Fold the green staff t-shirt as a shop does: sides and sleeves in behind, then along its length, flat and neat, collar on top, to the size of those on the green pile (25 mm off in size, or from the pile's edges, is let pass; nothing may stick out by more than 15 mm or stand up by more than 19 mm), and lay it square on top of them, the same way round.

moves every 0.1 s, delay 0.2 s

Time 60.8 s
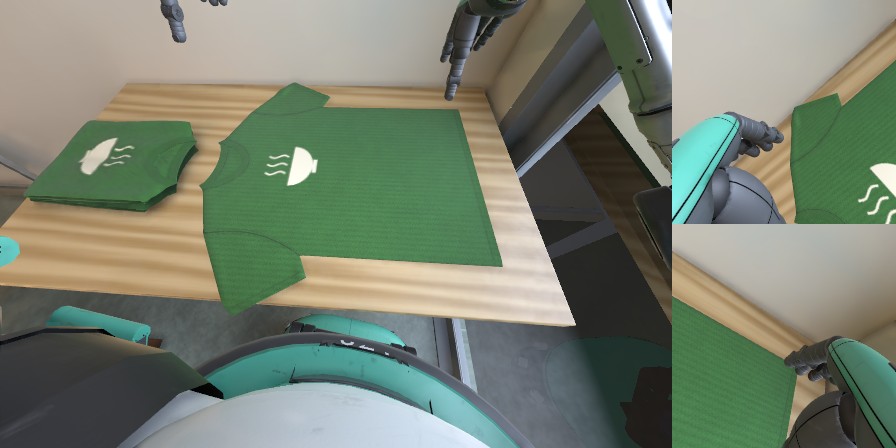C562 R549557358500600501520499598096t515488623i521606624m504606625r487607622l472604602e594551278 L452533354500600500479500402096t515512623i521394624m504394625r487393622l472396602e390533289 E512553

hold
E510498
E534492
E568483
E601475
E622471
E625470
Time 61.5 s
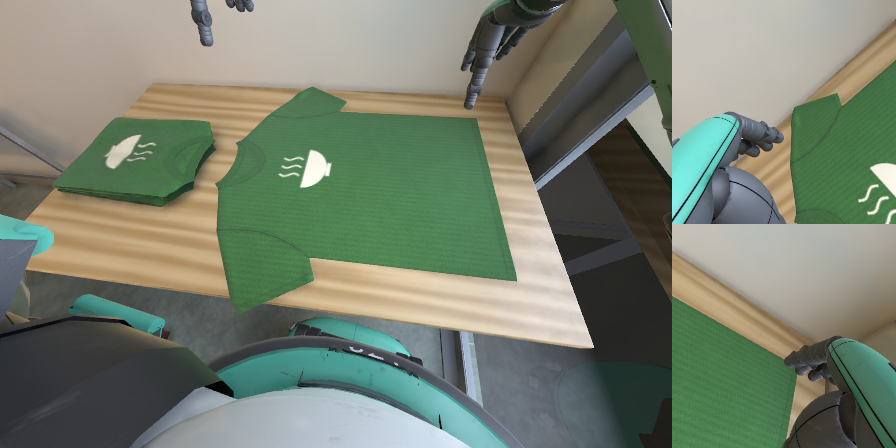C559 R567558348500600501534499594096t515488623i521606624m504606625r487607622l472604602e599552262 L471534360500600500465500406096t515512623i521394624m504394625r487393622l472396602e400534304 E521551

E609474
E576481
hold
hold
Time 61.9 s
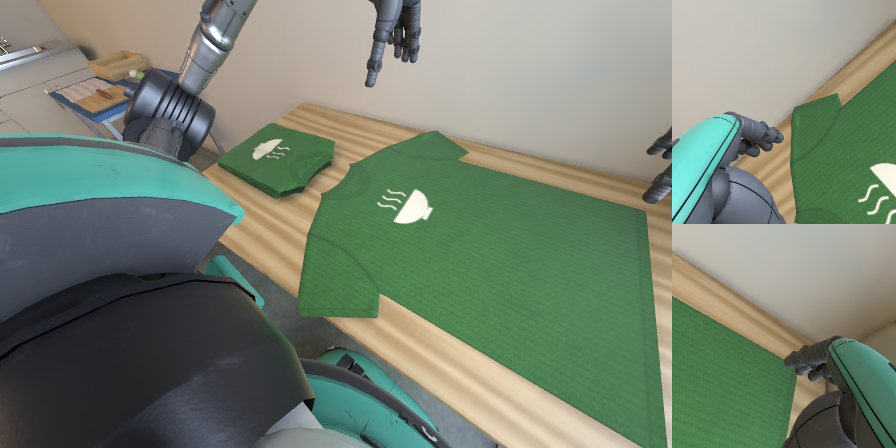C550 R613561302500600501574499567096t515488623i521606624m504606625r487607622l472604602e602555211 L534537357500600500425500434096t515512623i521394624m504394625r488393622l472396602e445537342 E549544

hold
hold
hold
hold
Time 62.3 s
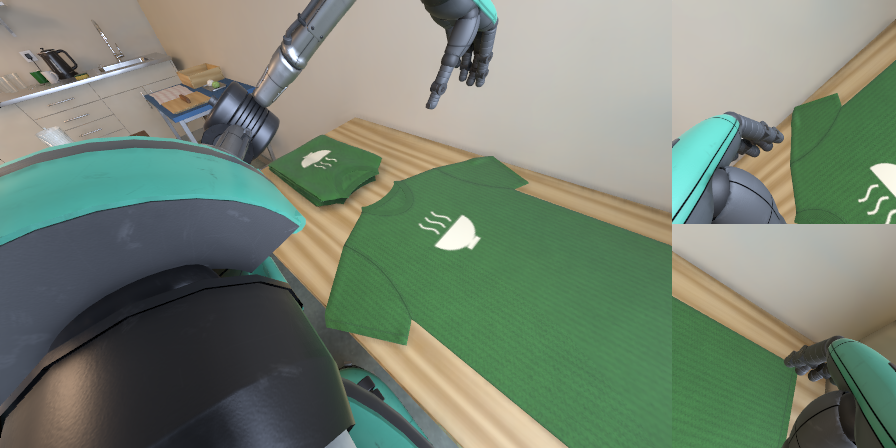C547 R620561290500600501581499559096t515488623i521606624m504606625r487607622l472604602e599555201 L546538353500600500419500442096t515512623i521394624m504394625r487393622l472396602e456537346 E554543

hold
E494500
E479498
E455494
E427490
E399486
E374483
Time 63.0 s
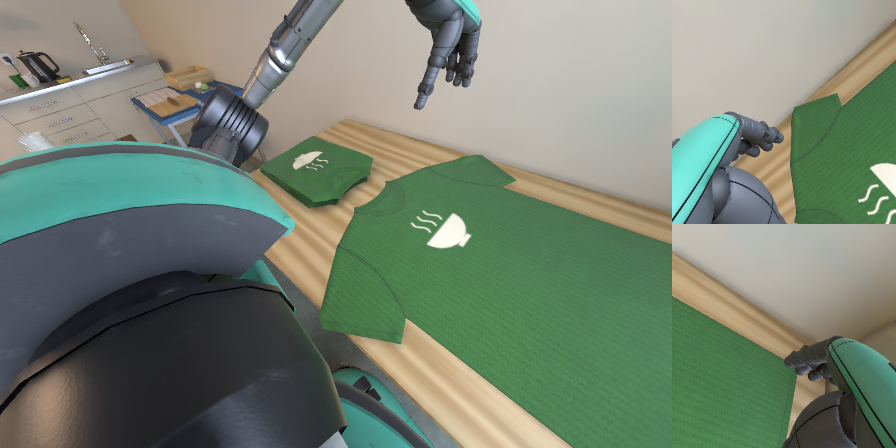C547 R613561302500600501574499567096t515488623i521606624m504606625r487607622l472604602e602555210 L534538356500600500425500434096t515512623i521394624m504394625r487393622l472396602e445537341 E549542

E352480
E336477
E324476
E318475
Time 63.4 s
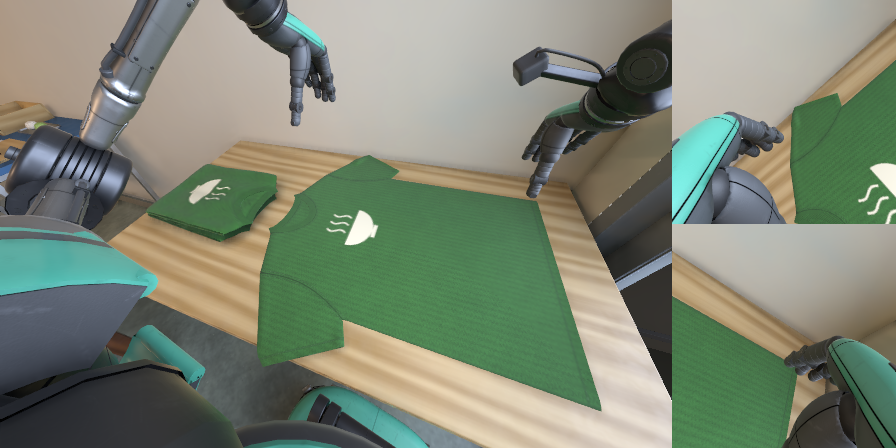C546 R564562347500600501532499595096t515488623i521606624m504606625r487607622l472604602e598556262 L467538356500600500467500406096t515512623i521394624m504394625r487393622l472396602e398538298 E519538

E318475
E323476
E334478
E350480
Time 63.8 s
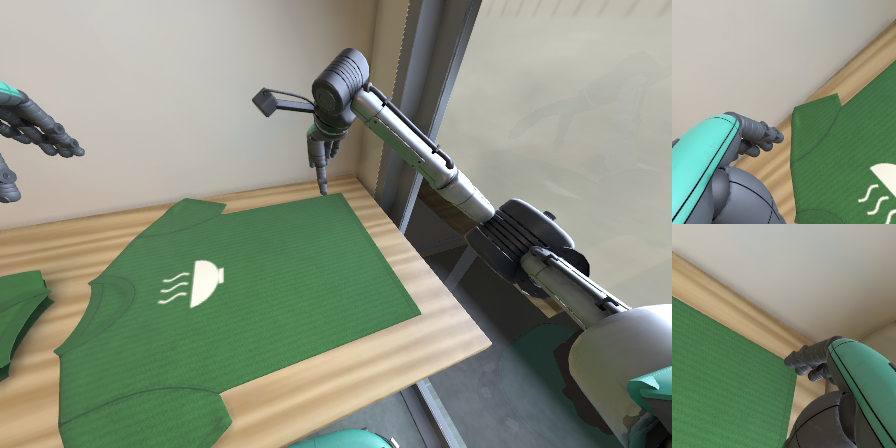C540 R468564358499600500460499591096t515488623i521606624m504606625r487607622l472604602e551558318 L391540299500600500540500408096t515512623i521394624m504394625r487393622l472396602e378540210 E476532

E371482
E396486
E424490
E454494
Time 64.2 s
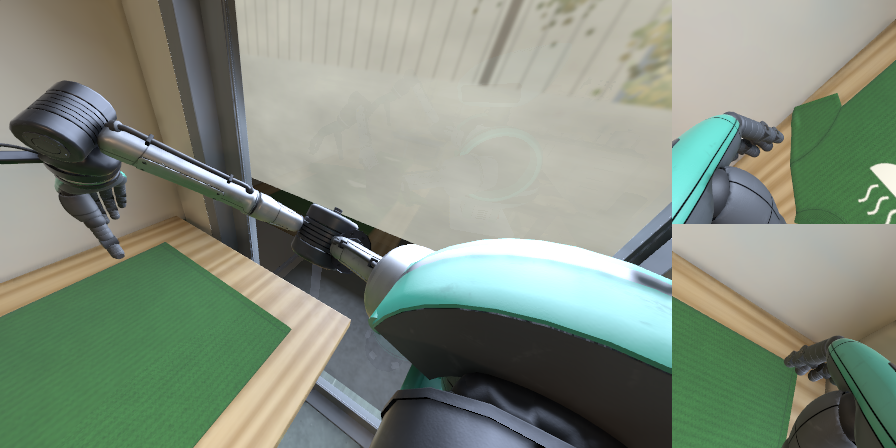C531 R399567314499600500414499551096t515488623i521606624m504606625r487607622l472604602e490561330 L371543222500600500586500448096t515512623i521394624m504394625r487393622l472396602e412543142 E441527

hold
hold
hold
hold
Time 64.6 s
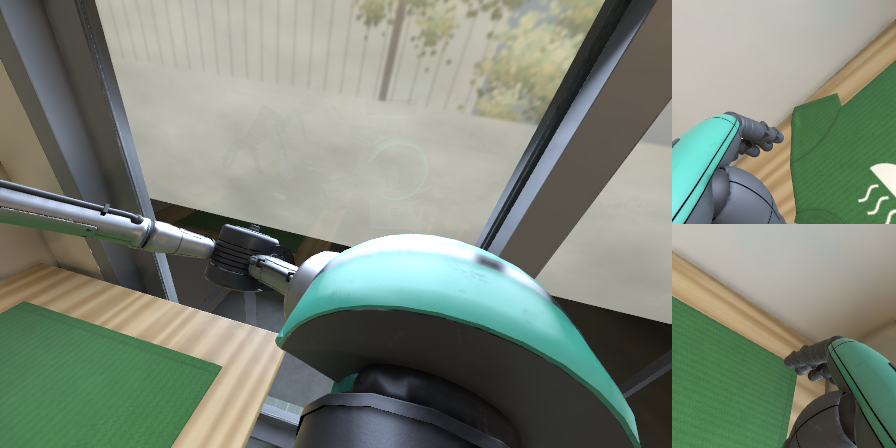C528 R384568291499600500405499532096t515488623i521606624m504606625r487607622l472604602e469562326 L375544195500600500594500467096t515512623i521394624m504394625r487393622l472396602e432544125 E429526

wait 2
E501500
E513503
E537510
E570519
E603528
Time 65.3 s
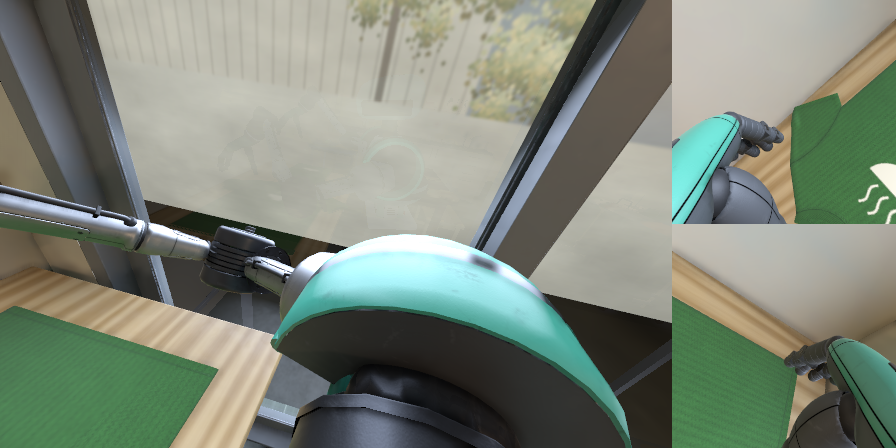C529 R385568293499600500406499534096t515488623i521606624m504606625r487607622l472604602e471562326 L375544197500600500594500466096t515512623i521394624m504394625r487393622l472396602e431544126 E430526

E631535
E650540
E659542
E656542
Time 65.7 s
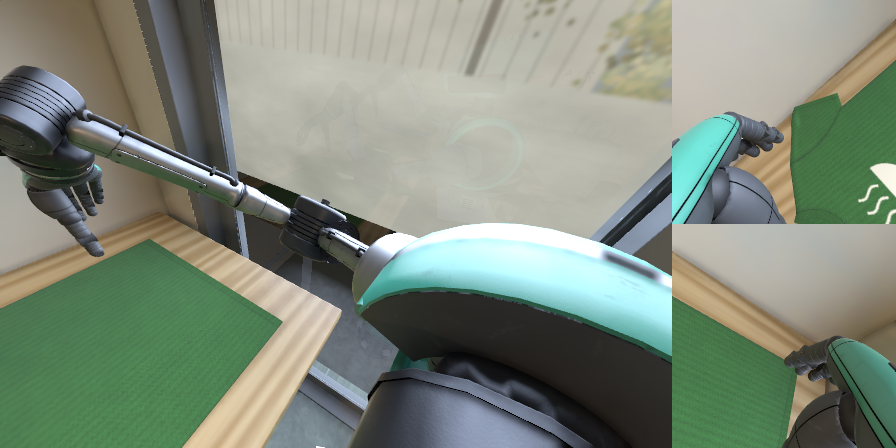C538 R421564335499600500428499569096t515488623i521606624m504606625r487607622l472604602e513558331 L372541252500600500572500430096t515512623i521394624m504394625r487393622l472396602e395540164 E453533

E642538
E617532
E584523
E549513
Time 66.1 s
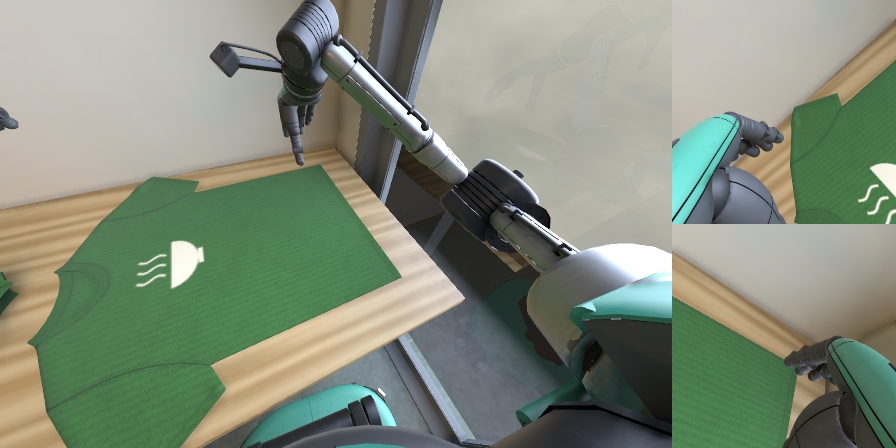C551 R499560364500600501482499598096t515488623i521606624m504606625r487607622l472604602e570554306 L410537325500600500517500401096t515512623i521394624m504394625r487393622l472396602e377536241 E490542

hold
hold
hold
hold
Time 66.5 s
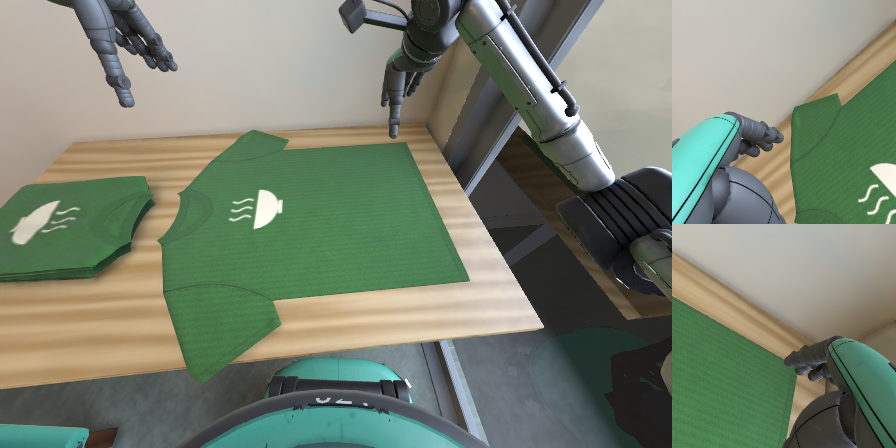C554 R528559362500600501504499600096t515488623i521606624m504606625r487607622l472604602e585553290 L433535343500600500495500400096t515512623i521394624m504394625r487393622l472396602e382535269 E503546

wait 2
B498500501
B490502504
R500499499 L500499499 B477506508
B462509513
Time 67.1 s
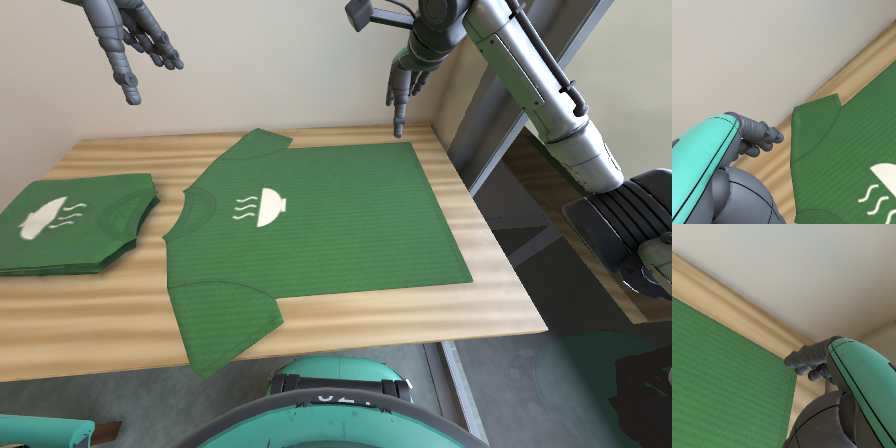C554 R529559361500600500505500600096t515488623i521606624m504606625r487607622l472604602e585553288 L434536343500600500494500400096t515512623i521394624m504394625r487393622l472396602e382535268 E503546

B450512518
B442513522
B438514523
B439514522
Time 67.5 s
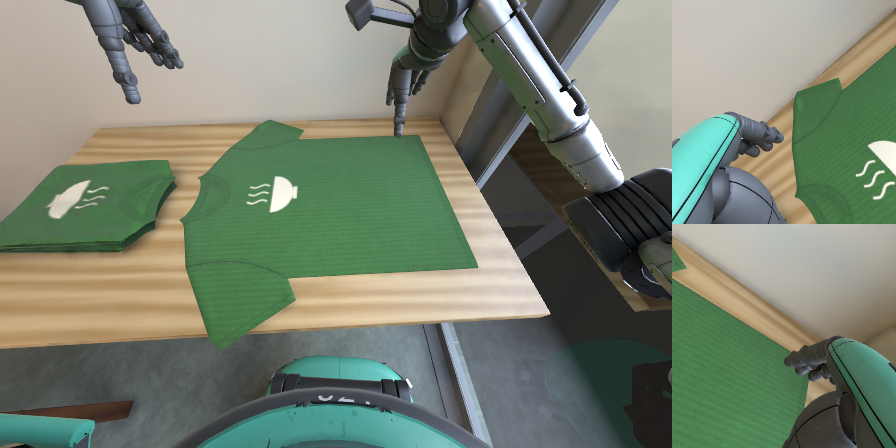C554 R529559361500600500505500600096t515488623i521606624m504606625r487607622l472604602e584553286 L434535343500600500494500400096t515512623i521394624m504394625r487393622l472396602e381535265 E503546

B444513521
B453511518
B464508514
B478505508
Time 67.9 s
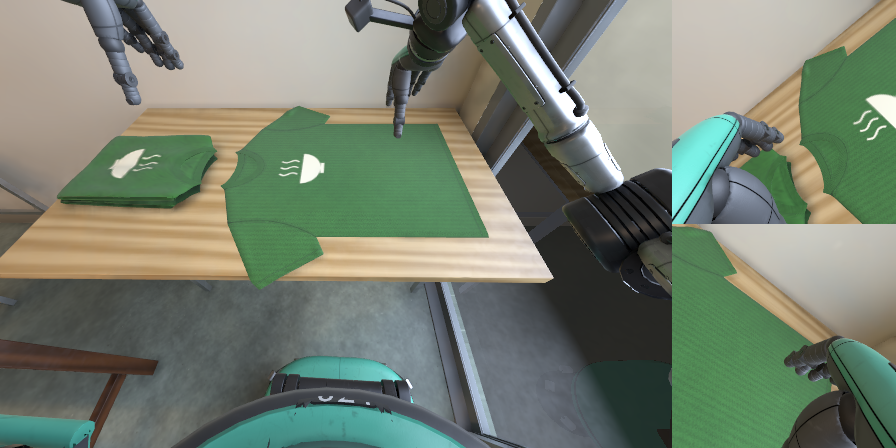C554 R529559362500600501505499600096t515488623i521606624m504606625r487607622l472604602e585553288 L434535344500600500494500400096t515512623i521394624m504394625r487393622l472396602e382535267 E503546

hold
hold
hold
hold
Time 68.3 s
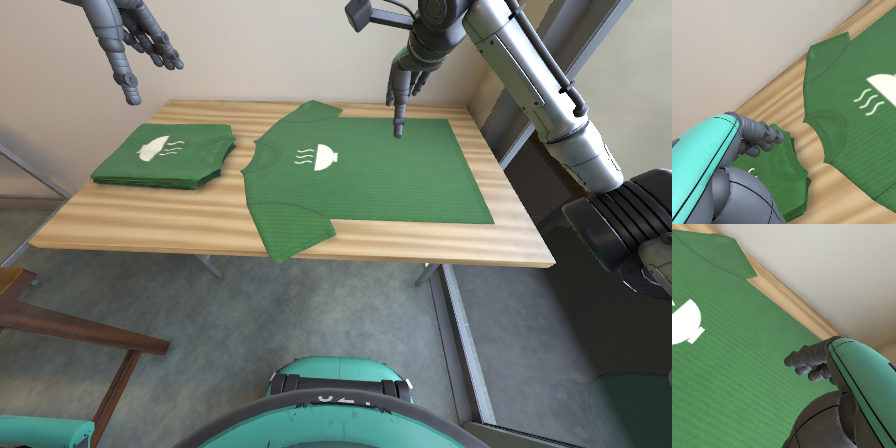C554 R529559362500600501505499600096t515488623i521606624m504606625r487607622l472604602e586553290 L434535344500600500494500400096t515512623i521394624m504394625r487393622l472396602e383535271 E503546

hold
hold
hold
hold
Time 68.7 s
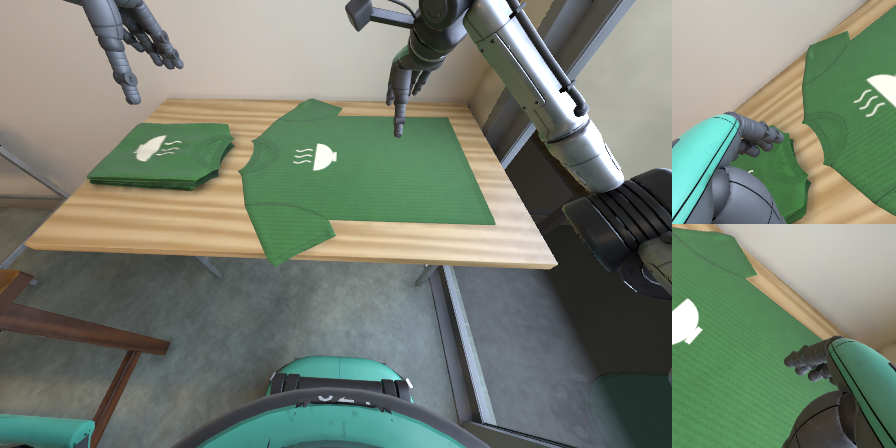C554 R529559362500600501505499600096t515488623i521606624m504606625r487607622l472604602e586553289 L434535344500600500494500400096t515512623i521394624m504394625r487393622l472396602e383535270 E503546

hold
hold
R507500497t500501501i500499501m500498500r500498500l500499501 L505504497t500499500i500501500m500502500r500502500l500501501
R516501496t500507501i500493501m500493500r500493500l500495503 L511509494500499500500t500493501i500507501m500507500r500507500l500505503
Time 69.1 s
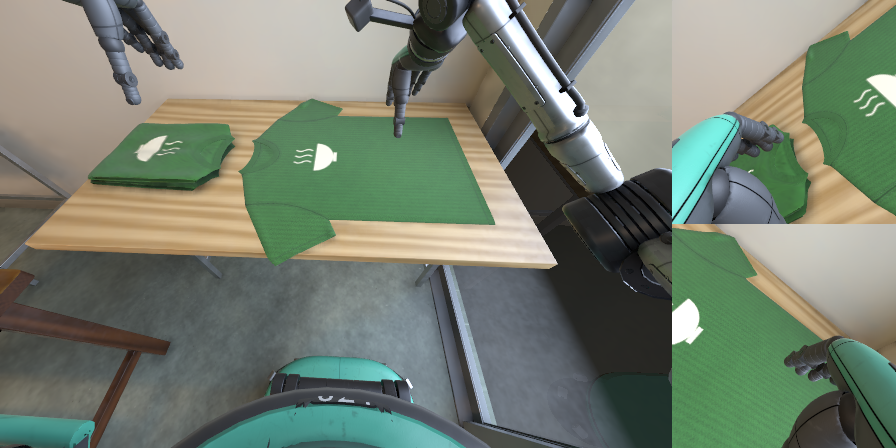C554 R529559361500600500505500600096t515488623i521606624m504606625r487607622l472604602e586553289 L434535343500600500494500400096t515512623i521394624m504394625r487393622l472396602e383535269 E503546

R523503495t500511501i500488501m500488500r500488500l500492504 L515513493t500489501i500512501m500512500r500512500l500508504
R525504494t500514501i500486501m500488500r500488500l501492504 L517515492500499500500t500485501i500514501m500512500r500512500l500508504
R527505493t500513500i500488500m500488500r500488500l501492504 L518518492500499500500t500487500i500512500m500512500r500512500l501508504
R528506493t500512500i500489500m500488500r500488500l500493503 L519519491500498500500t500488500i500511500m500512500r500512500l501507503
